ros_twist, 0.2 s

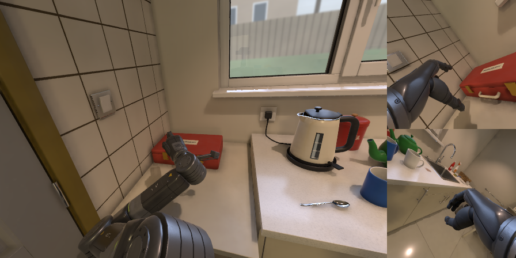R 484 -80 1023, 42 5 -90, 90 10 43, 20, tips 15 29 124, 23 64 125, 6 65 125, -10 40 66, -21 39 60. L 90 676 1020, -14 73 -67, 13 -66 -74, 96, tips 15 12 123, 23 -104 125, 6 -106 125, -10 -40 66, -22 -39 59. Base. Head 76 23. Camera 56 91 1367, 19 89 -41, 97 -24 -8

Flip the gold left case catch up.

right_twist: {linear: {x: 0.000, y: 0.000, z: 0.000}, angular: {x: 0.00, y: 0.00, z: 0.00}}
right_gripper: {position: 0.020}
right_thumb: {thumb_x: 0.000, thumb_y: 0.000, thumb_z: 0.000}
right_index: {index_x: 0.000, index_y: 0.000, index_z: 0.000}
right_middle: {middle_x: 0.000, middle_y: 0.000, middle_z: 0.000}
right_ring: {ring_x: 0.000, ring_y: 0.000, ring_z: 0.000}
right_little: {little_x: 0.000, little_y: 0.000, little_z: 0.000}
left_twist: {linear: {x: 0.003, y: -0.003, z: 0.001}, angular: {x: 0.00, y: 0.00, z: 0.00}}
left_gripper: {position: 0.095}
left_thumb: {thumb_x: 0.000, thumb_y: 0.000, thumb_z: 0.000}
left_index: {index_x: 0.000, index_y: 0.000, index_z: 0.000}
left_middle: {middle_x: 0.000, middle_y: 0.000, middle_z: 0.000}
left_ring: {ring_x: 0.000, ring_y: 0.000, ring_z: 0.000}
left_little: {little_x: 0.000, little_y: 0.000, little_z: 0.000}
cmd_vel: {linear: {x: 0.000, y: 0.000}, angular: {z: 0.00}}
head: {pan: 0.00, tilt: 0.00}
